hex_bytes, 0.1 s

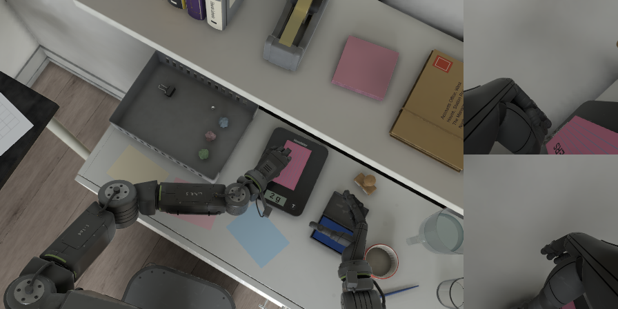R 206 1007 150, -65 20 73, 76 7 65, 81, tips 13 -10 103, 18 89 104, 3 90 105, -11 90 102, -24 88 86. L 155 1289 334, 49 74 47, -51 67 -54, 0, tips 18 -37 67, 15 -38 104, 5 -37 63, -9 -33 55, -19 -32 50. Camera 1353, 0 97 26, 100 0 0

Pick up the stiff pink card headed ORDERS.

8008008008008008000008008008008008008008008008008008008008008008007FF804802800800800FFF800800800800800800800800800800800800800800800
